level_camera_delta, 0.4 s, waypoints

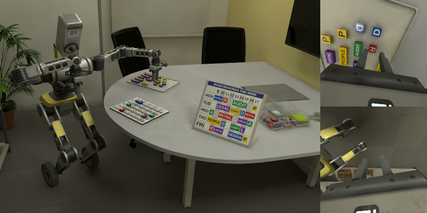R -464 723 1621, 0 100 0, 48 0 -88, 35. L -7 840 2215, 0 100 -1, -54 -1 -84, 33. Base. Camera 896, 2 44 90, 100 -4 0

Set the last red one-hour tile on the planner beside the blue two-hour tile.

R500500500 L502535503500500500500 B500500500
